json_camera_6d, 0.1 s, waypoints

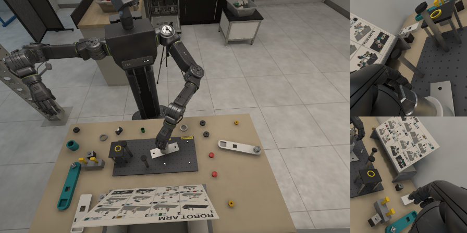R -553 -54 738, 3 58 81, 54 68 -50, 81, tips 13 -10 103, 18 89 104, 3 90 105, -11 90 102, -24 88 86. L -66 136 865, 3 58 81, 61 -65 45, 52, tips 13 -8 105, 18 -72 105, 3 -72 105, -10 -72 102, -23 -73 92. Base. Camera 899, -3 -58 -81
{"right": {"position": [-0.553, -0.054, 0.738], "rotation": [0.844, -0.448, 0.293, 0.535, 0.678, -0.504], "gripper": 0.081, "thumb": [0.013, -0.010, 0.103], "index": [0.018, 0.089, 0.104], "middle": [0.003, 0.090, 0.105], "ring": [-0.011, 0.090, 0.102], "little": [-0.024, 0.088, 0.086]}, "left": {"position": [-0.066, 0.136, 0.865], "rotation": [-0.790, -0.483, 0.377, 0.612, -0.653, 0.446], "gripper": 0.052, "thumb": [0.013, -0.008, 0.105], "index": [0.018, -0.072, 0.105], "middle": [0.003, -0.072, 0.105], "ring": [-0.010, -0.072, 0.102], "little": [-0.023, -0.073, 0.092]}, "base": [0.000, 0.000, 0.000]}

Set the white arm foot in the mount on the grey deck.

{"right": {"position": [-0.552, -0.055, 0.738], "rotation": [0.842, -0.451, 0.297, 0.539, 0.671, -0.510], "gripper": 0.081, "thumb": [0.013, -0.010, 0.103], "index": [0.018, 0.089, 0.104], "middle": [0.003, 0.089, 0.105], "ring": [-0.011, 0.090, 0.102], "little": [-0.024, 0.088, 0.086]}, "left": {"position": [-0.066, 0.135, 0.864], "rotation": [-0.788, -0.484, 0.382, 0.615, -0.651, 0.444], "gripper": 0.045, "thumb": [0.013, -0.013, 0.105], "index": [0.018, -0.066, 0.105], "middle": [0.003, -0.066, 0.105], "ring": [-0.010, -0.066, 0.102], "little": [-0.023, -0.068, 0.092]}, "base": [0.000, 0.000, 0.000]}
